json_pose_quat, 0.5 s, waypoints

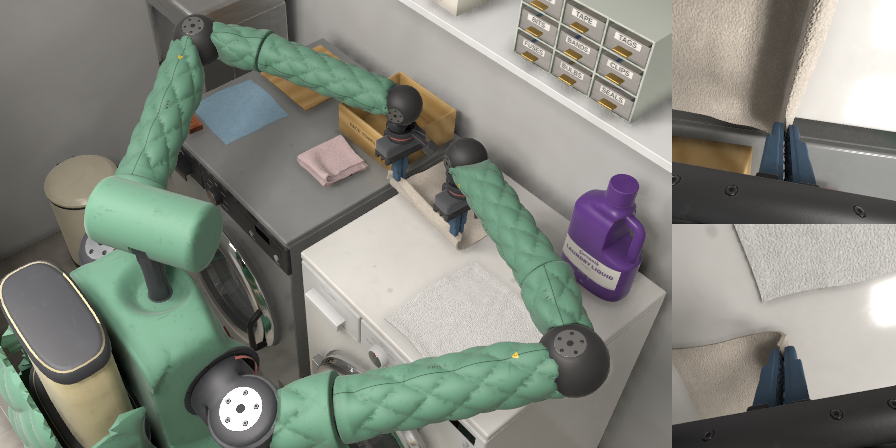R 716 -91 927, 0 0 -100, -100 6 0, 4. L 734 121 926, 0 0 -100, -100 7 0, 4. Base. Camera -224 -897 2265, 41 54 -73, 78 -62 -2
{"right": {"position": [0.716, -0.091, 0.927], "rotation": [0.002, 0.685, -0.729, 0.000], "gripper": 0.004}, "left": {"position": [0.734, 0.121, 0.926], "rotation": [0.001, 0.682, -0.731, 0.001], "gripper": 0.004}, "base": [0.000, 0.000, 0.000]}

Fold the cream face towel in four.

{"right": {"position": [0.809, -0.096, 0.930], "rotation": [0.002, 0.684, -0.729, 0.002], "gripper": 0.001}, "left": {"position": [0.827, 0.116, 0.930], "rotation": [-0.001, 0.683, -0.731, 0.001], "gripper": 0.000}}
